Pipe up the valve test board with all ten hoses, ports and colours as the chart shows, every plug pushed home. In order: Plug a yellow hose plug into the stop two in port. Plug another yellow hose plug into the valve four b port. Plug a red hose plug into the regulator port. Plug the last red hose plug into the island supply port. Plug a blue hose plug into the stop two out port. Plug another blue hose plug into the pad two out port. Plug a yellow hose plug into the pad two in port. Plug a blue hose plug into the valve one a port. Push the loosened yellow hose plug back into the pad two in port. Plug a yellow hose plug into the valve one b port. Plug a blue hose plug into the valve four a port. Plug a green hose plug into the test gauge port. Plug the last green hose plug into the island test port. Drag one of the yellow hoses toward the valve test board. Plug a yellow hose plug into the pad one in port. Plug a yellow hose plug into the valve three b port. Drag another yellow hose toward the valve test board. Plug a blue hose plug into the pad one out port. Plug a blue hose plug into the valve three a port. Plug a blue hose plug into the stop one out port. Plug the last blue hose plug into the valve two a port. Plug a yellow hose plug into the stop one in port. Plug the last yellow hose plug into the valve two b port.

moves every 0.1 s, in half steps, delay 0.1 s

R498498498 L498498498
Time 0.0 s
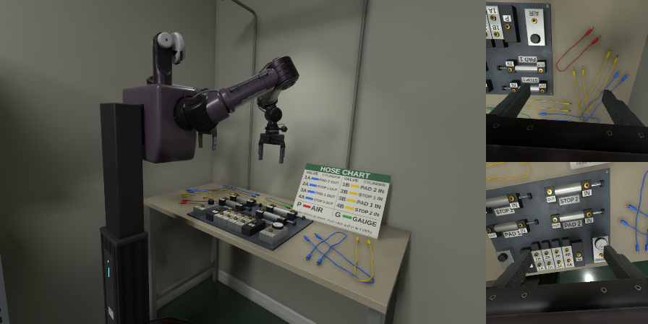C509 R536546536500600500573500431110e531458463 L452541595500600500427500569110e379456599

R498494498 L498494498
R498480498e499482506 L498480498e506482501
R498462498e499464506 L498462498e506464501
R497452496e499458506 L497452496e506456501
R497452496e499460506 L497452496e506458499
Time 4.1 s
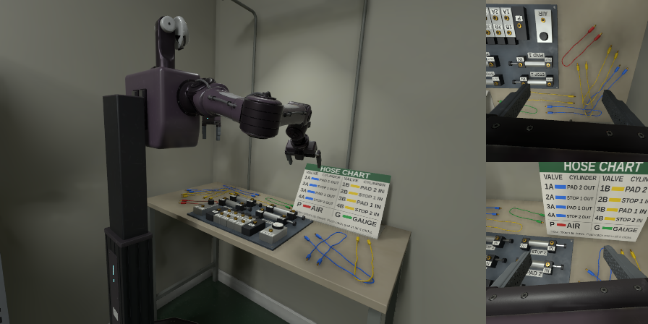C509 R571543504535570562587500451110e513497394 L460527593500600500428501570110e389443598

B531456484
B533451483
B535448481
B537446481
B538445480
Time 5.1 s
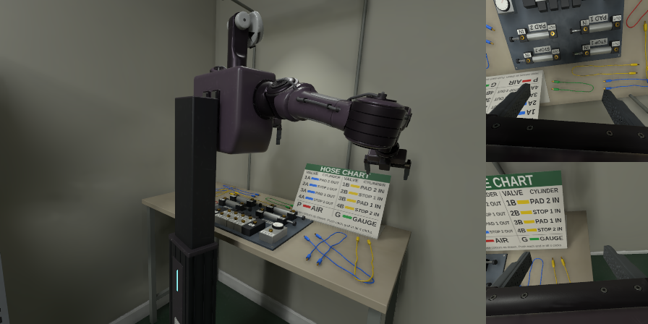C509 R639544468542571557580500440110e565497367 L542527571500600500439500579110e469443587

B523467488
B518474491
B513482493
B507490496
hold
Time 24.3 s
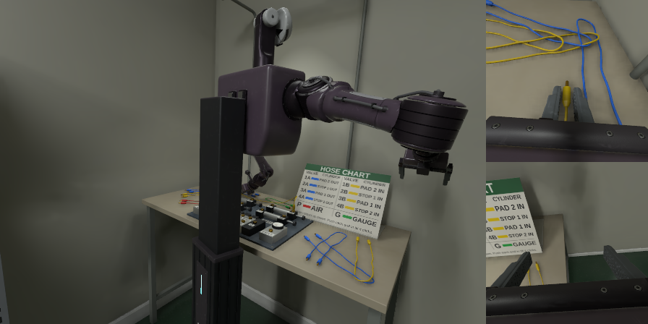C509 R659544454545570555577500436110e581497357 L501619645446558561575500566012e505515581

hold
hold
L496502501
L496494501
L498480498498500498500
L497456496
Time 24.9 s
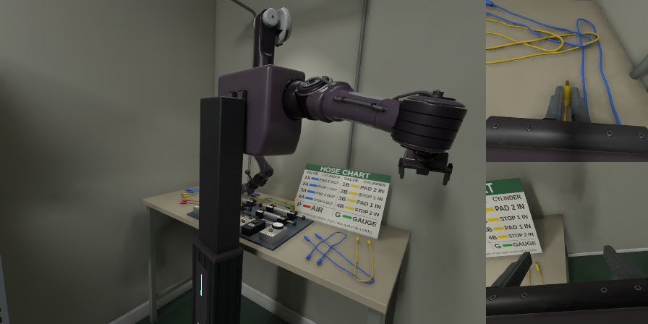C509 R659544454545571555577500436110e581497357 L501618645447558561575500566011e504514582

L498438490494500499500
L499424472482502501500
L499414451472502503500
L503410436462504503500e445422522
L503410426456506502500
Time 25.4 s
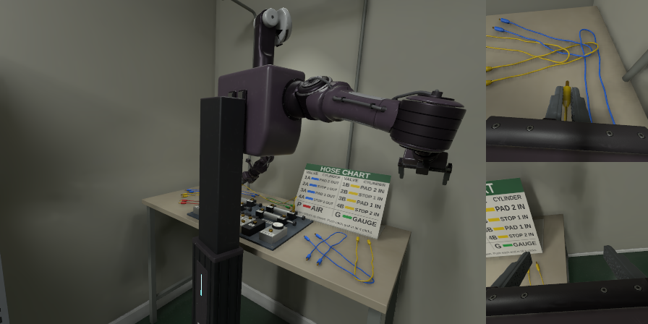C509 R658543454545570555577500436110e580497357 L502599637448568552577511563011e493498590

L505418416453508500500e450436507
Re506492501 L507432407453510498500e474428503
L507460393453510496500e486438499
L506484379453512496500e487468498
Re504502501 L507498371452512495500e482490499
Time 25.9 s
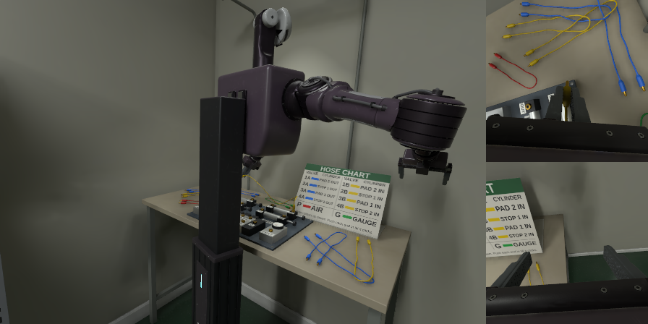C509 R658543454545570555577500436110e581496357 L504583612453585524583533546011e480479592

L508504368453512490500e475500496
L510506368455514488500e473508497
L510504366455514486500e479510496
L512504366454514484500e479504498
L512504368456514482500
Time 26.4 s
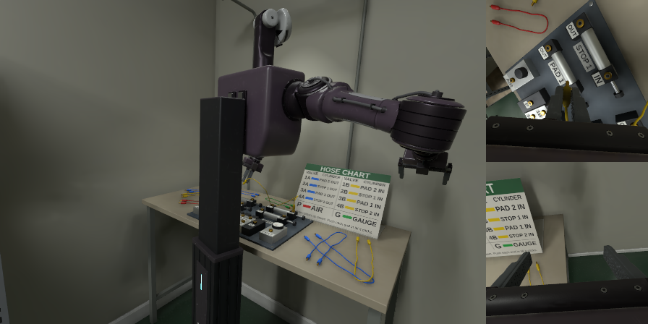C509 R658543454545570555577500436110e581497357 L507583576464593492591537519011e473479590

L512504368458516479500
L512502368460514479500
L512502368459514477500
L513502370461514475500e482530493
L511502374462512472500e485530495
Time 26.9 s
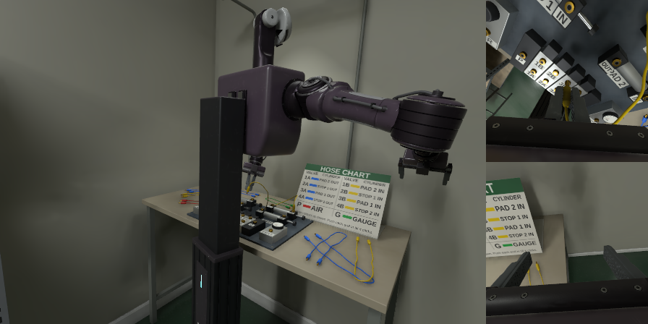C509 R658544454545571555577500436110e581497357 L511584540478589461598521493011e468482589

L512508386467510474500e495526497
L509524417476508480500
L504542446483504487500
L502554475
L499556494
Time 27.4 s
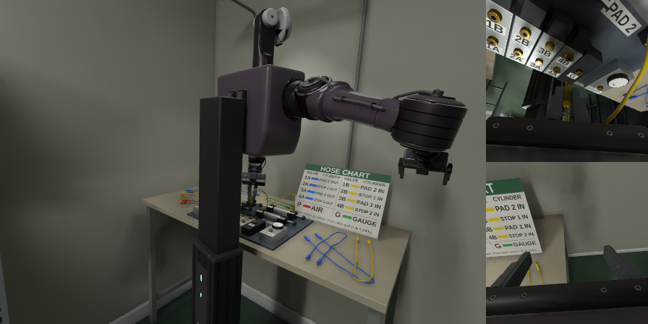C509 R658544454545570555577500436110e581497357 L514591517490581443599501483011e469490589

L498544500500500498500
L496530499
L496516499
L498508498e500512498
hold
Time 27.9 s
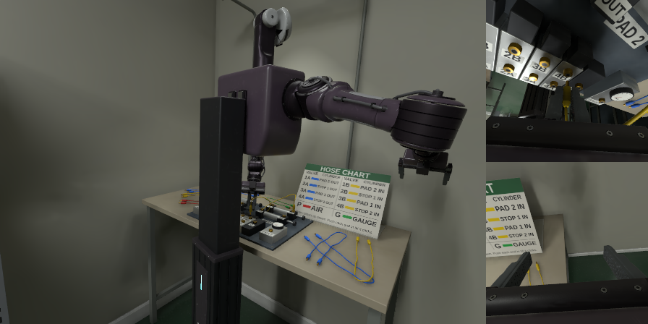C509 R658543454545570555577500436110e581497357 L514600517490581442599500483011e474495589

hold
hold
hold
L498500500
L498504500
L496508501
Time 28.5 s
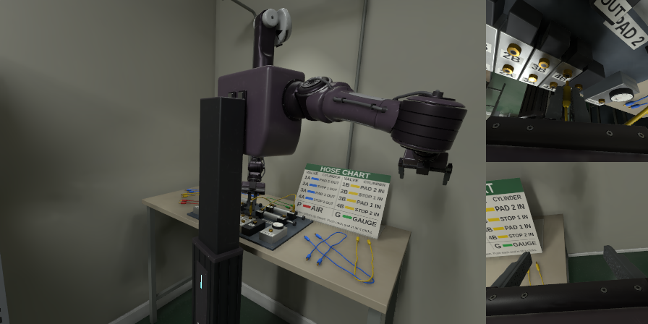C509 R658543454545570555577500436110e581497357 L514600517490581442599500483011e473496589

L496510501
L498510500
L498510498
L496510499
L498510500
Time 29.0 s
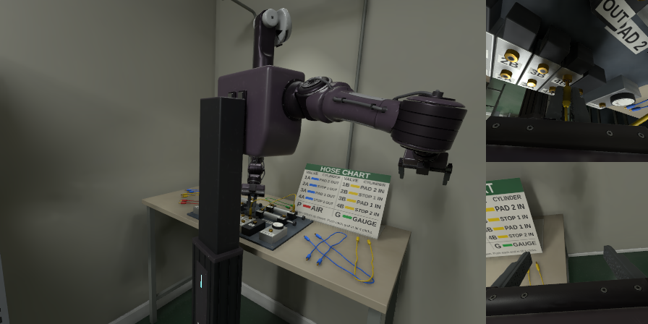C509 R658544454545570555577500436110e581497357 L514603517490581442599500483011e474497589

L498512500
L498514500
L498514500
L498516500
L498518500
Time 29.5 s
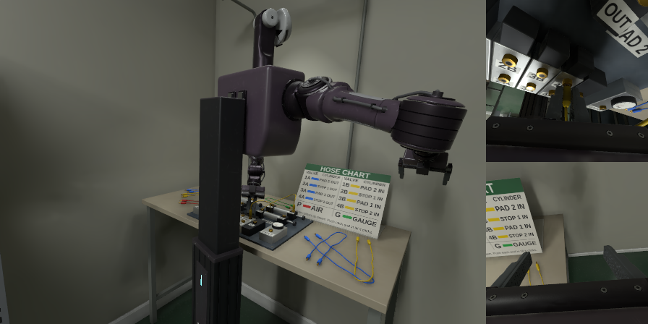C509 R658543454545570555577500436110e581497357 L514605517490580441599500483011e475498589

L498522500
L498520500
L498524500
L498500500502500500500
hold
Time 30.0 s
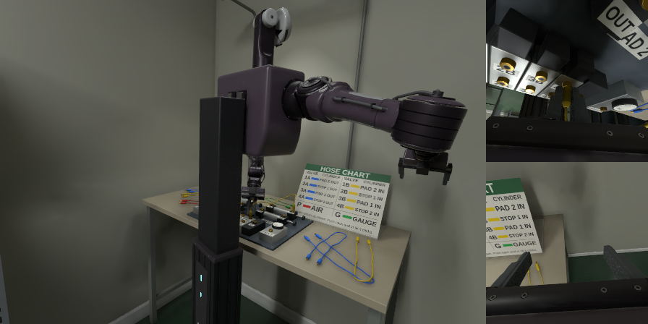C509 R658543454545570555577500436110e581497357 L514606517490580440599500483012e476499589

hold
hold
hold
hold
L498498500502500500512
hold
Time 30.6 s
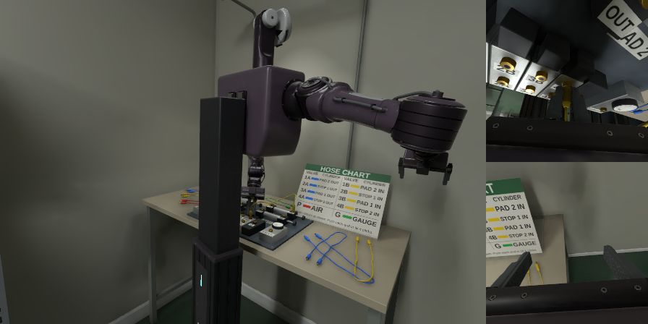C509 R658543454545570555577500436110e581497357 L514606517490580442599500483011e476499589

hold
hold
hold
hold
L498496502
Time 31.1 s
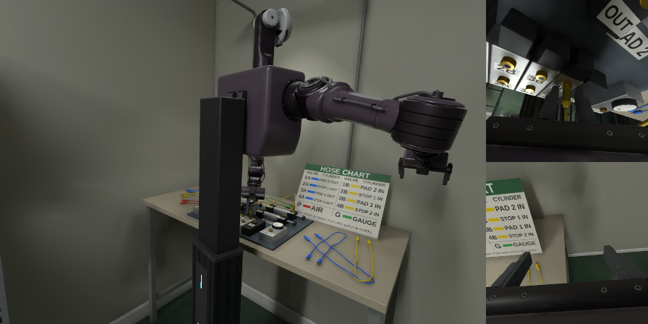C509 R658543454545570555577500436110e581497357 L514606517490581442599500483023e476499589

L498490509
L499474514
L501452518
L502430520
L501414516
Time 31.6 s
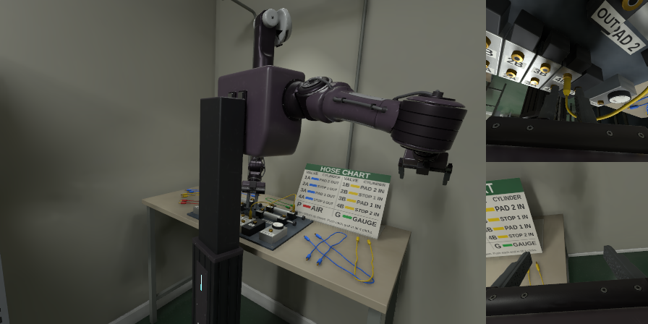C509 R658544454545570555577500436110e581497357 L514598520490581442599500483023e472495589

L500416510
L499434504500500500500
L498458502
L498480500
hold
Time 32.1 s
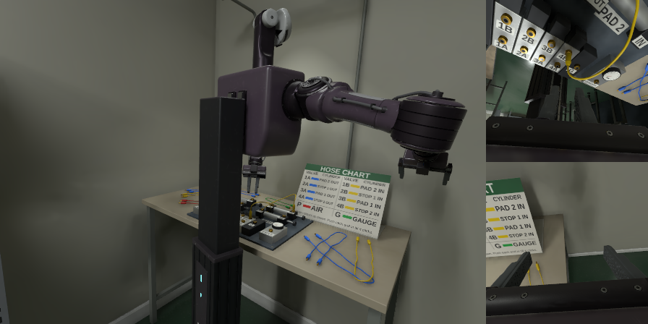C509 R658543454545570555577500436110e581497357 L515581523490581442599500483023e462488587

hold
hold
B500499504
B501494516
B502487534
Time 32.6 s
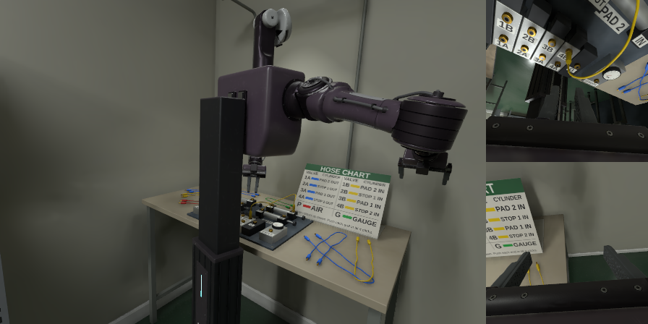C509 R659543456545570555578500437110e581497357 L514581523491581442599500484023e461488587

L500500498 B504480550
B505477559
B505477559
B504480552
B502485540
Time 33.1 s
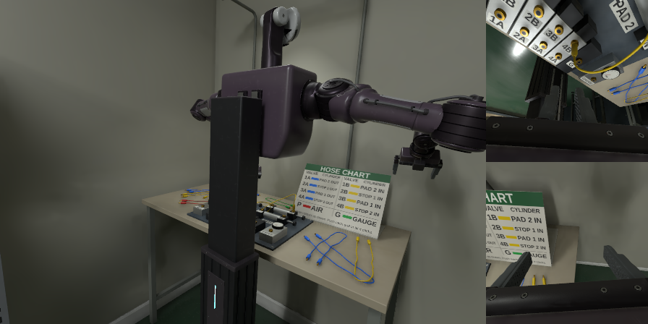C509 R666544478533571563589500453110e607497366 L511581516502581441600500504023e447488570

B501492523
hold
hold
hold
hold
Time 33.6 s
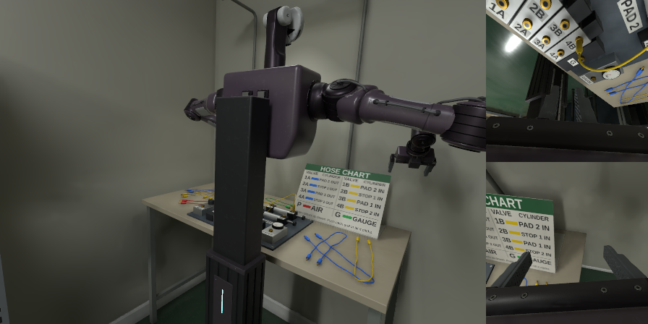C509 R666543486529570565591500459110e617497372 L509581514506581442600500510023e441488562

hold
hold
hold
hold
hold
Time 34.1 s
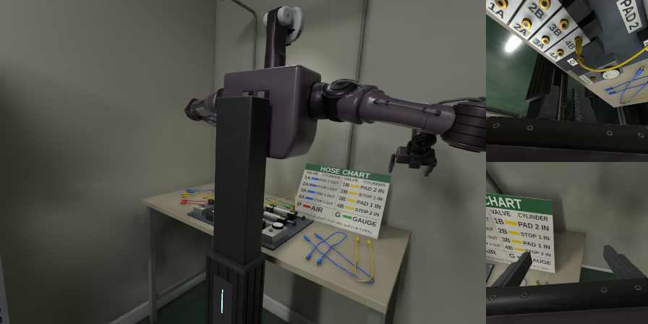C509 R666544485529570565591500459110e617497372 L510581514506581442600500509023e441488562

L482500513503494508506
L465502531505488515500
L443504553509478527500
L422504571515470536500
L411506581518464541500
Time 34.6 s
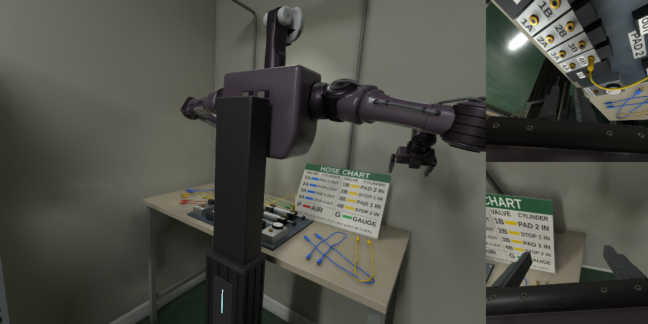C509 R666544485529570565591500459110e617497372 L500581523500584447596514522026e437487559

L408506584520462543500
L406506586524462540500
L410504584523464536500
L432502561517472527500
L456502539513482518500
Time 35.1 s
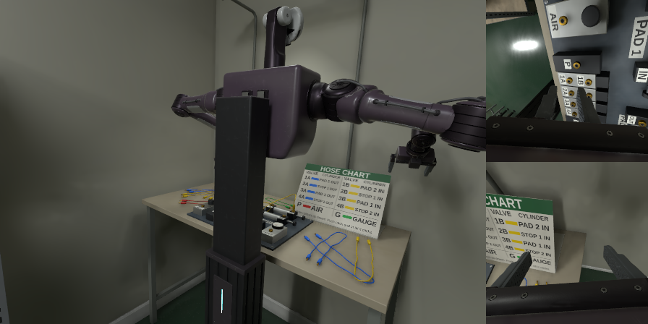C509 R666543486529570565591500459110e617497372 L476583545485591460572538558029e428484551

L467502528511486514500
L470502526510488512500
L470500526510488512500
L467500528510486512500e498494498
Re504494501 L448502548517478517500e500484498
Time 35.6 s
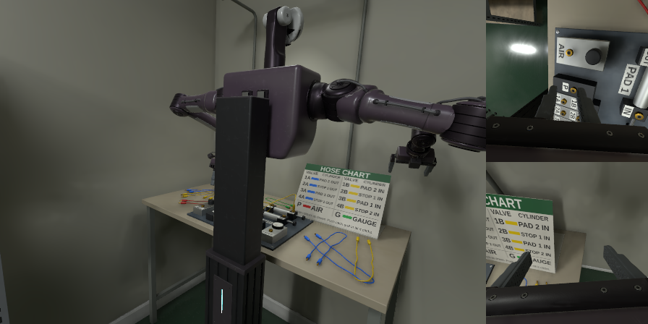C509 R666543486529570565591500459110e617497372 L467583554478592467559540571029e426484549

Re504496501 L424504571525466526500e498482498
L404504587532460531500
L399502594538456530500
L406506588539458525500
L413516581537460524500
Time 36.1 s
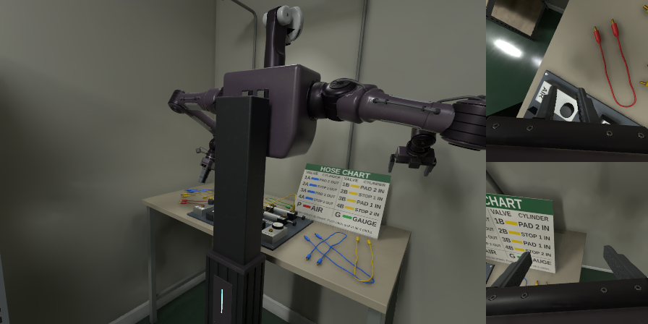C509 R666543486529571565591500459110e617496372 L446584575465592482522527594029e425480547

L427532566537464522500
L444546551534470518500
L465538531525480512500
L484522515513490506500
L494510503
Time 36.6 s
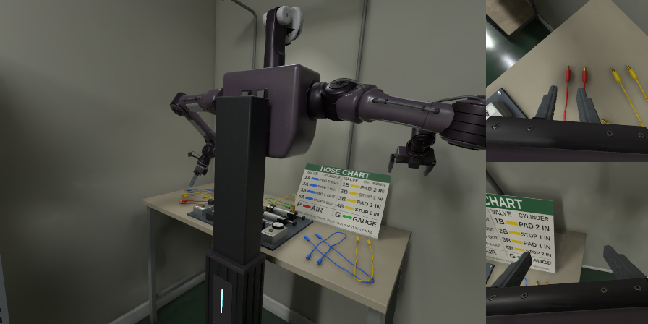C509 R666543486529571565591500459110e617496372 L430593589454589495492501600029e427483550

L500502498502498500500
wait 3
L500500498
hold
L501500496
hold
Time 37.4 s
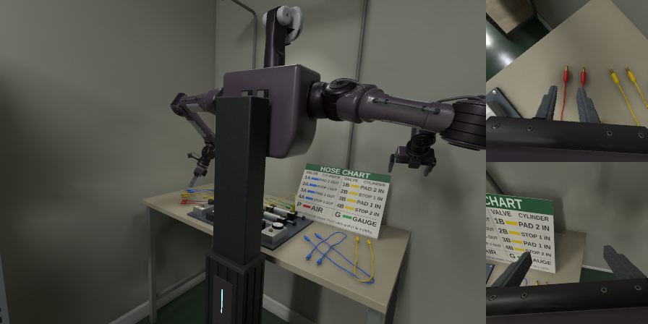C509 R666543486529571565591500459110e617496372 L430594590454588496491500600029e428483550

hold
hold
L491512498500500510500
L483530497498500521500
L473550497496498533500
L465562496496498543500
